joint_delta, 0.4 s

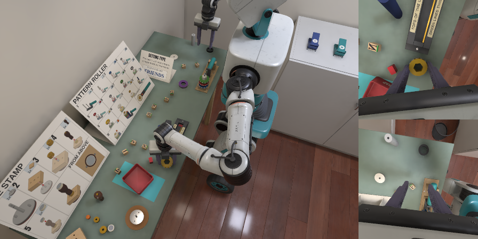R joints 119 58 -115 132 -78 80 -22, 332 -221 956, 0 1 -100, -100 -2 0, 60. L joints 76 107 -97 125 -99 71 -46, 252 469 835, 0 0 -100, -91 -42 0, 55. Torso joints 356. Base. Camera 25 859 1859, 22 -51 -83, -92 -40 0

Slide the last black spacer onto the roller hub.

R490695468490422560323500 L500500500500500500500490 B500500500
